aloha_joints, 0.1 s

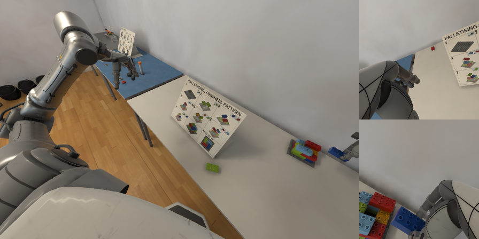R joints 42 80 -60 97 44 -55 77, 660 -559 140, 0 0 -100, 86 -51 0, 13, tips 15 30 134, 17 71 135, 7 48 68, -11 46 60. L joints 13 70 20 133 71 -99 38, 495 458 366, 0 0 -100, -100 0 0, 104, tips 9 10 133, 25 -112 135, 7 -113 135, -11 -113 131. Torso joints 728. Base. Camera 126 32 665, 61 27 -75, 40 -91 0
[0.226, 1.221, 0.342, 2.327, 1.236, -1.727, 0.656, 1.00, 0.009, 0.010, 0.133, 0.025, -0.112, 0.135, 0.007, -0.113, 0.135, -0.011, -0.113, 0.131, 0.727, 1.388, -1.054, 1.695, 0.773, -0.954, 1.342, 0.13, 0.015, 0.030, 0.134, 0.017, 0.071, 0.135, 0.007, 0.048, 0.068, -0.011, 0.046, 0.060, 0.728, 0.000, 0.000, 0.000]

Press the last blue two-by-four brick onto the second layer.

[0.226, 1.221, 0.343, 2.327, 1.236, -1.727, 0.656, 1.00, 0.009, 0.010, 0.133, 0.025, -0.112, 0.135, 0.007, -0.113, 0.135, -0.011, -0.113, 0.131, 0.755, 1.322, -1.044, 1.694, 0.729, -1.132, 1.510, 0.00, 0.021, 0.068, 0.118, 0.023, 0.035, 0.119, 0.007, 0.048, 0.067, -0.011, 0.045, 0.061, 0.728, 0.000, 0.000, 0.000]
